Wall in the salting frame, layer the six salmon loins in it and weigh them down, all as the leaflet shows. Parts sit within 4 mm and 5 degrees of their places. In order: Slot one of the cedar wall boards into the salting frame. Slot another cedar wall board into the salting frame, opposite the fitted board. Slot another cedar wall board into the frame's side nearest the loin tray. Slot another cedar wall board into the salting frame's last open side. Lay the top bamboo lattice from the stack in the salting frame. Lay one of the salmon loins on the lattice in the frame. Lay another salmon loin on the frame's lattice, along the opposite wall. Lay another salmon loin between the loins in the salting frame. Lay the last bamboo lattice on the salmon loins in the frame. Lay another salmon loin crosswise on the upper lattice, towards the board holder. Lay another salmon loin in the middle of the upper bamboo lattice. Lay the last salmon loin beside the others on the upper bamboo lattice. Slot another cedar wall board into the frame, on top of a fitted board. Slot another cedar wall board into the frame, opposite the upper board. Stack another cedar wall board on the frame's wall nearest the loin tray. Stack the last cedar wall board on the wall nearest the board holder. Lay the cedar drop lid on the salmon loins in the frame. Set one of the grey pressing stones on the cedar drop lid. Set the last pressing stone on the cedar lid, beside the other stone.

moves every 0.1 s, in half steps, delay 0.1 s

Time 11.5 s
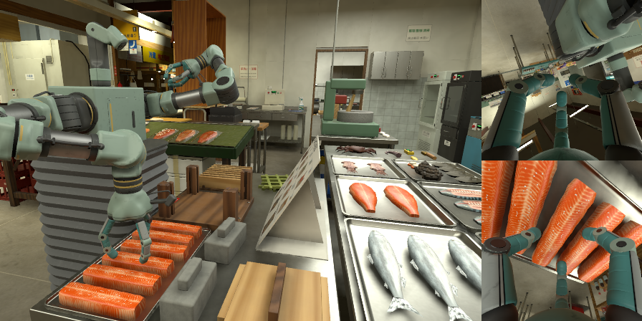C514 R442587402500600500477500403070t500456647i537521647m463521647e383511366 L424487584421550463547510412025t500521646i518489647m482490647e488498553

Le506594603
Re507494501 Le496586611
Le487580615
Le478568616
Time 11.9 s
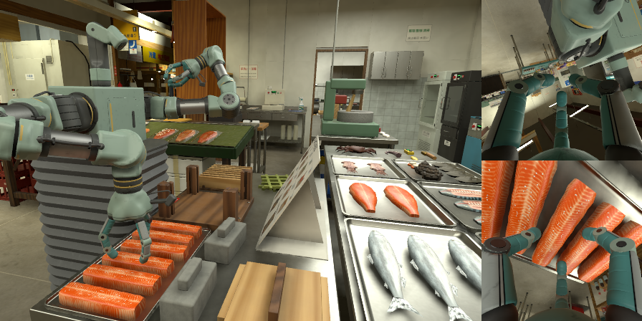C514 R442587402500600500477500403070t500456647i537521647m463521647e383511366 L423487584421550463547510412025t500521646i518489647m482490647e489513570

Le469562620
Le460548621
Le453538620
Le447526614
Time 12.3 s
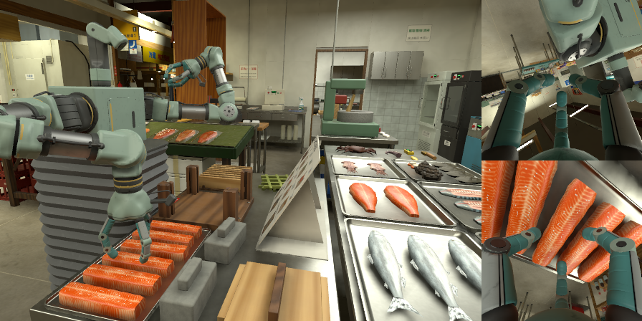C514 R442587402500600500477500403070t500456647i537521647m463521647e384510366 L423487584421549463547510412025t500521646i518489647m482490647e485524590

Le441516612
Le436506609
Le430496606
Le425488602
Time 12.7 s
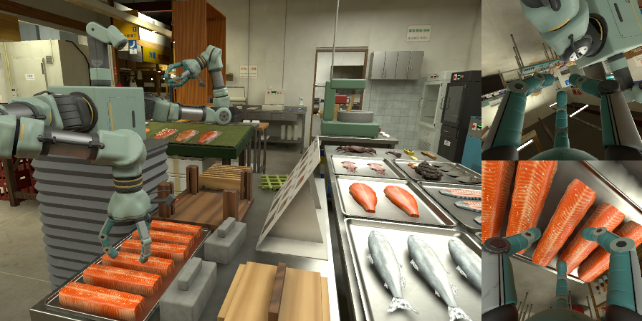C514 R442587402500600500477500403070t500456647i537521647m463521647e384510366 L423487584421549463547510412025t500521646i518489647m482490647e475527610

Le422482597
Le420470587
Le419462580
L503504497500500497500e442470555
